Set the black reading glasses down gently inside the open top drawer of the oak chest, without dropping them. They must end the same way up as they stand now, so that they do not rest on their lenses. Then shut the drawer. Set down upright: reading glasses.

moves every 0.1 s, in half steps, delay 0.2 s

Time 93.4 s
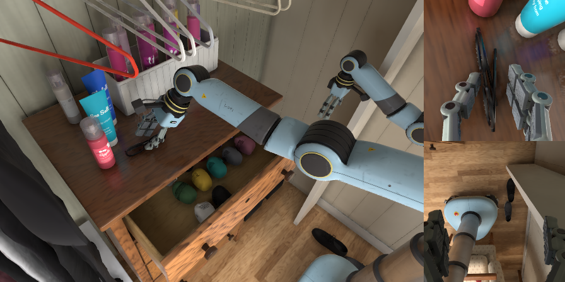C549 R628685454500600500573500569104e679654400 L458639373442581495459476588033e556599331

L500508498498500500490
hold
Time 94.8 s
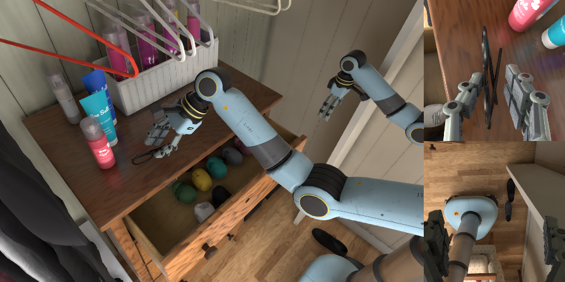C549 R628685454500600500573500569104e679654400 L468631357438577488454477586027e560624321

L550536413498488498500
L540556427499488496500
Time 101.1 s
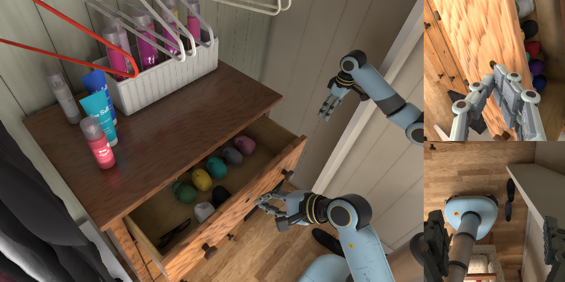C549 R628685454500600500573500569104e679654400 L539665341441562552483428567000e600655240

L479524541
L470510538
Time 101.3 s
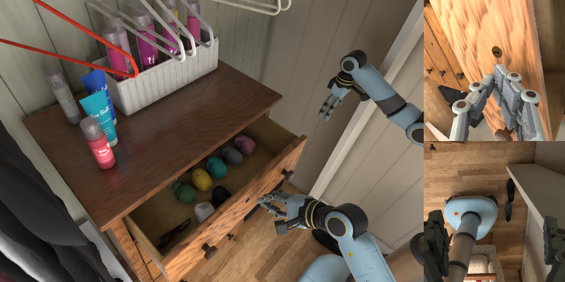C549 R628685454500600500573500569104e679654400 L539669345443558558487424563000e606658243

L459502544500502500500
L449500557
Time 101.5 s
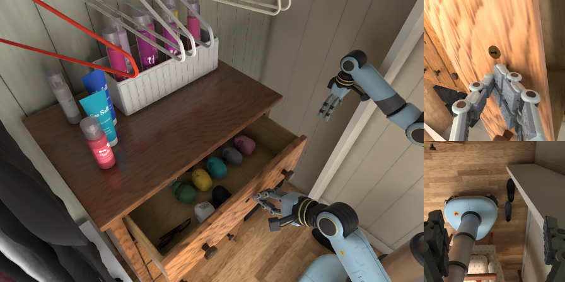C549 R628685454500600500573500569104e679654400 L536671349444558559487423563000e606660248

L439500567
L436502569
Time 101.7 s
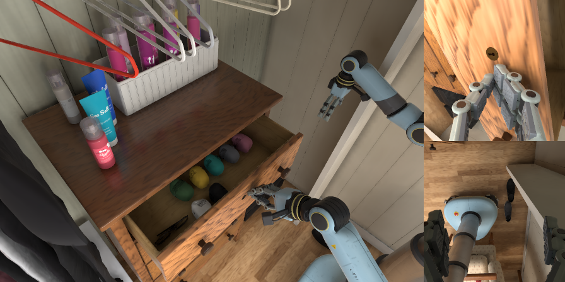C549 R628685454500600500573500569104e679654400 L532670353444558559488423563000e604663256

L439502567
L441502564
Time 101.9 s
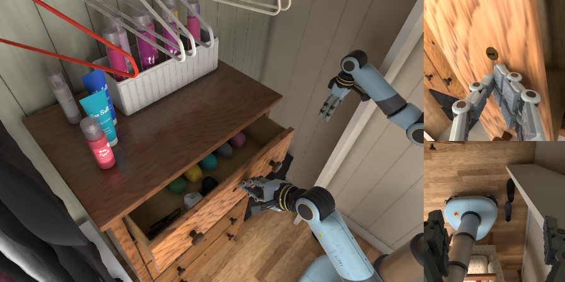C549 R628685454500600500573500569104e679654400 L525670360444558559488423563000e601664265

L441500564
L444500562
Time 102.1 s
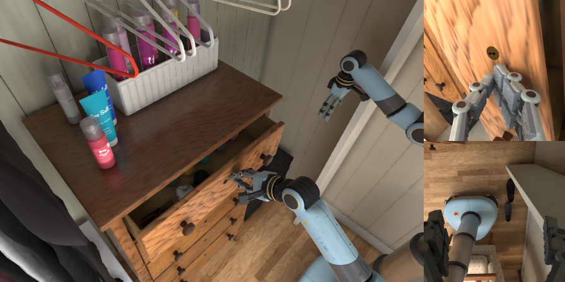C549 R628685454500600500573500568104e679654400 L521671365444558559488423563000e600665270

L453500551
L467500539
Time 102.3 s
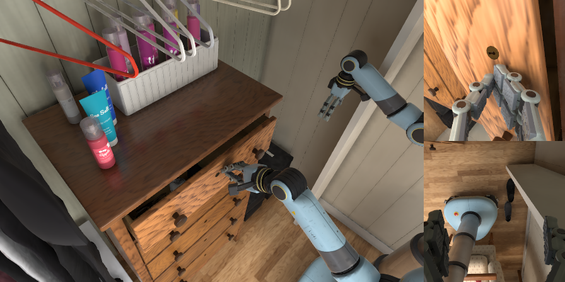C549 R628685454500600500573500569104e679654400 L515671371444558559488423563000e597665279

L480500525
L487498516
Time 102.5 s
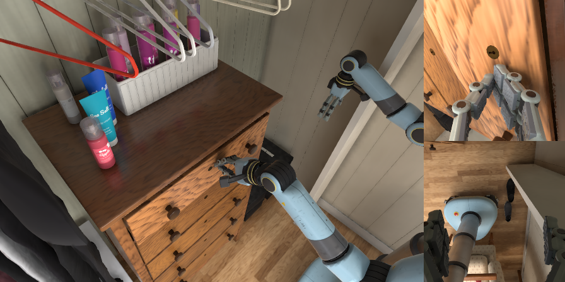C549 R628685454500600500573500569104e679654400 L510671376444558559488423563000e594663285

L493498509
hold
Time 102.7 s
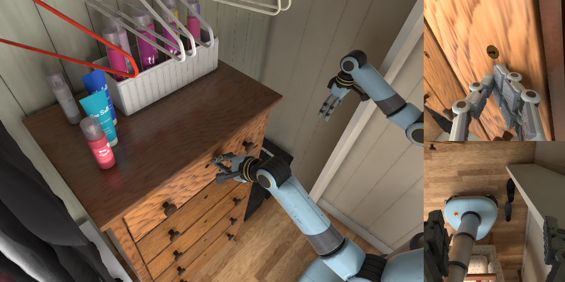C549 R628685454500600500573500569104e679654400 L508671378444558559487423563000e592663289

hold
L505498497
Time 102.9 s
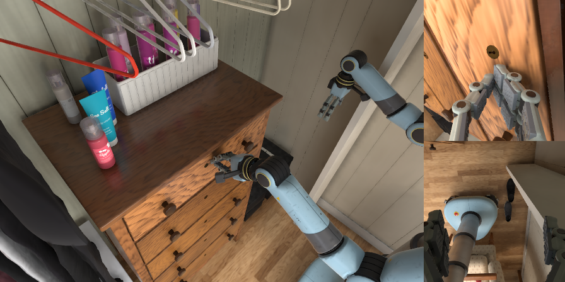C549 R628685454500600500573500569104e679654400 L508671379444558559487423563000e592662290

L512498488502502500540
L529496468500502500540
L544490450500500500540
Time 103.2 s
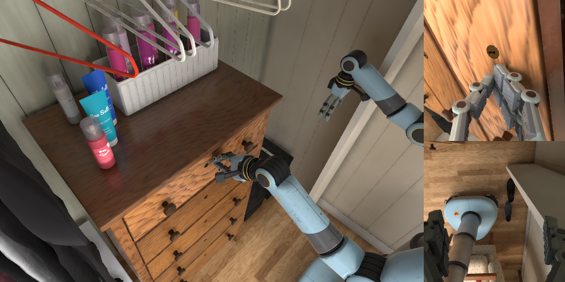C549 R628685454500600500573500568104e679654400 L508670379443558559488423563000e592663289

L557486436500500500540
R502498498 L561484433500500500540
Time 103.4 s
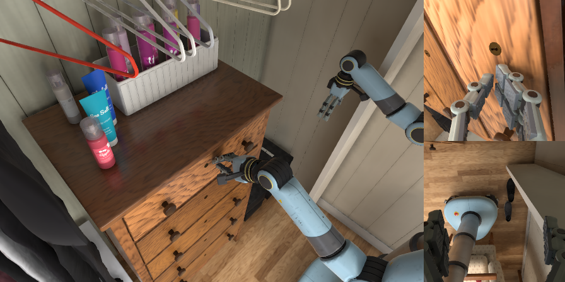C549 R628686455501600500573500568104e679654400 L510670377444558560488423563009e593663286

L559484436500500500540
L551484445500500500540
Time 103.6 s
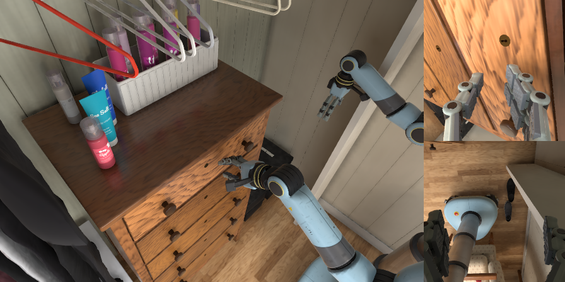C549 R628685454500600500573500569104e679654400 L518669368444557560488423563043e597665274

L537488459500500500540
L524492475
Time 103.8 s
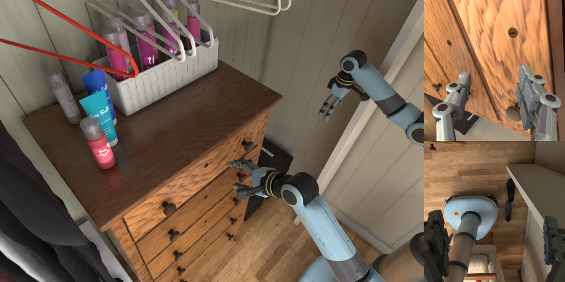C549 R628685454500600500573500569104e679654400 L524667362444557560488423563071e599664266

L512496488
hold
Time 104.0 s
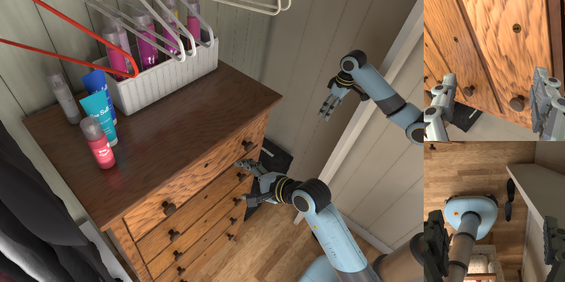C549 R628685454500600500573500569104e679654400 L526666359444557560488423563092e600664263

hold
hold
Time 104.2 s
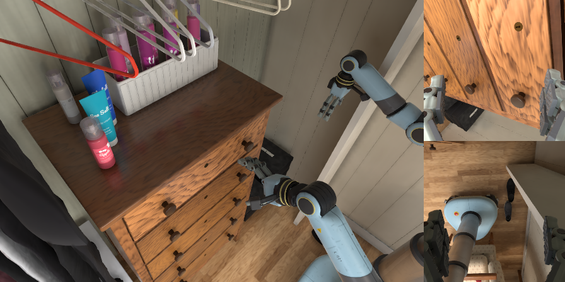C549 R628685454500600500573500569104e679654400 L528666358444557560488423563104e600663261

hold
hold
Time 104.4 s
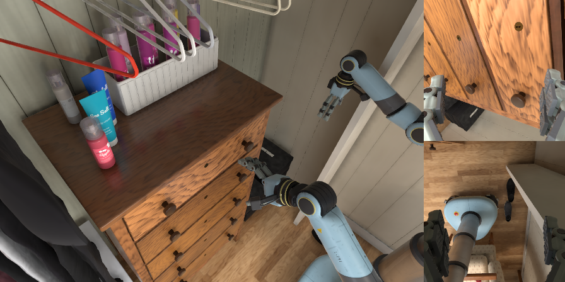C549 R628685454500600500573500569104e679654400 L528666358444557560488423563104e600663261

hold
hold
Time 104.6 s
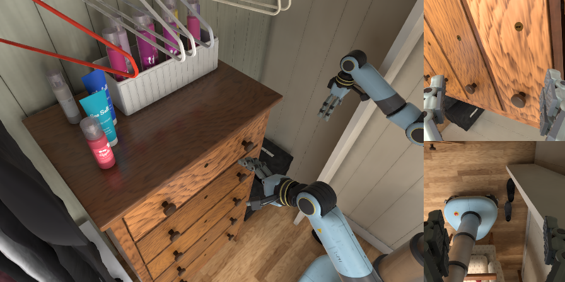C549 R628685454500600500573500569104e679654400 L528666358444557560488423563104e600663261

hold
hold
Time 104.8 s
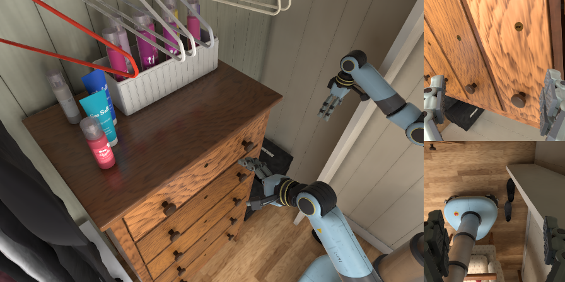C549 R628685454500600500573500569104e679654400 L528666358444557560488423563104e600663261

hold
hold
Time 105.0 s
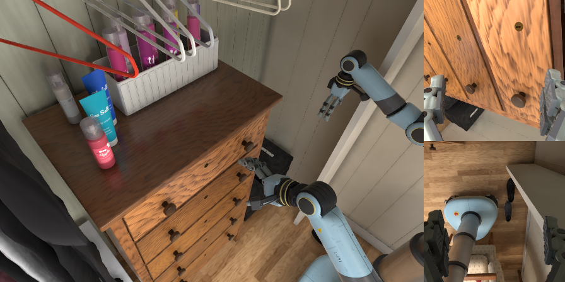C549 R628685454500600500573500569104e679654400 L528666358444557560488423563104e600663261

done
